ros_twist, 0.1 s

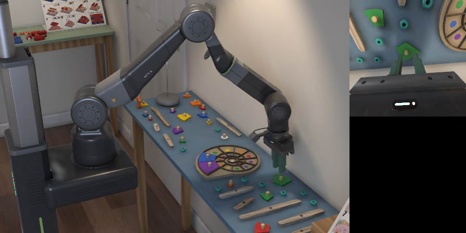R 620 -264 61, 12 1 -99, -1 100 1, 26. Base. Camera -278 -1510 981, 35 83 -44, 92 -39 -2

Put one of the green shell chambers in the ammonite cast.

twist: {linear: {x: 0.010, y: -0.013, z: -0.008}, angular: {x: 0.00, y: 0.02, z: -0.06}}
gripper: {position: 0.026}
cmd_vel: {linear: {x: 0.000, y: 0.000}, angular: {z: 0.00}}
